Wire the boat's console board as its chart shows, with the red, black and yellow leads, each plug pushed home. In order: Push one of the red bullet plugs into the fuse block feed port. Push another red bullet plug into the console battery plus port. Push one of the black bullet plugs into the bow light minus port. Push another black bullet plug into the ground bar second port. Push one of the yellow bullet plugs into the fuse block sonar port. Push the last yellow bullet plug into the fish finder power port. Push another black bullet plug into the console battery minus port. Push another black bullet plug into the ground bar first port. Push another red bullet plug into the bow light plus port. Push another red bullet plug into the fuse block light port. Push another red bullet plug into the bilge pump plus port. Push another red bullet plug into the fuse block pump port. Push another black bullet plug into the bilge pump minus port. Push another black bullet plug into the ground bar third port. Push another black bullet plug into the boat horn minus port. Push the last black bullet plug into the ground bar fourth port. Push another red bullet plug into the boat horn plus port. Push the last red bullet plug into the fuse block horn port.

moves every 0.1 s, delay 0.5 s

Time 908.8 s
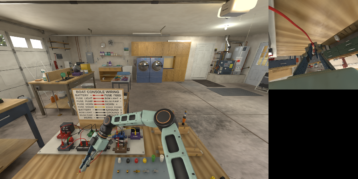C520 R428647344452573452571501430010e537569340

R501485506513491491500
R502485507514491492500
R502486507515492492500
R501485508515492492500
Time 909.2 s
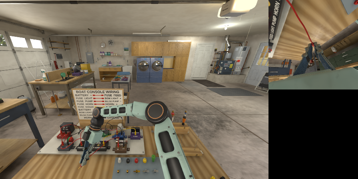C520 R429638346471588462580501440010e525556333

R501485509515491493500e487488486
R501486510515491493500
R502487511515491494500
R501487512516491495500
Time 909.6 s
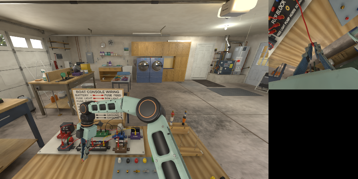C520 R429631349487597478587500451010e516547326

R502488512516491495500
R502489513515491495500
R501491514515491496500
R501492515516491497500
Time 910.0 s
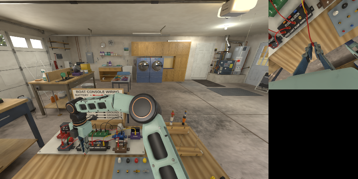C520 R430625353500600500593500464010e510541320

R502492516517491497500
R502494517517492498500
R502499520515492499500e503493494
R502503523514492499500
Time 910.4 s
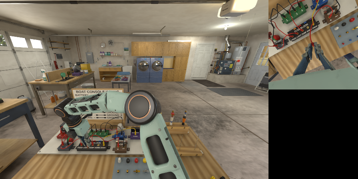C520 R431620359506597524597500477010e508535313

R503512526511494500500
R502521526508495500500
R502530524
R502536519502499500500
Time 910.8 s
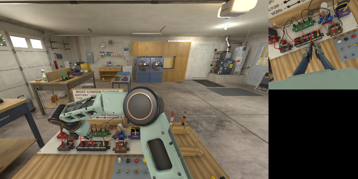C520 R431617366505588548599500490010e507530306

R502535512
R501532505e494515512
R500525501
R500518500
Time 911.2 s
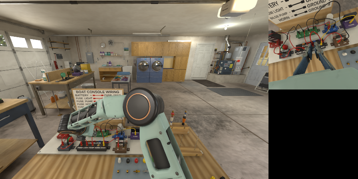C520 R432624377501580561600500498010e507531308

R500511499
R501507500
R500503500
R500501500
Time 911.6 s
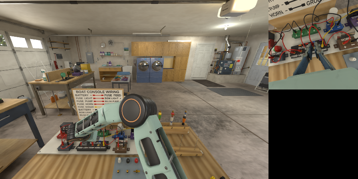C520 R433639382501579562600500499010e504537313

hold
hold
hold
R500502500
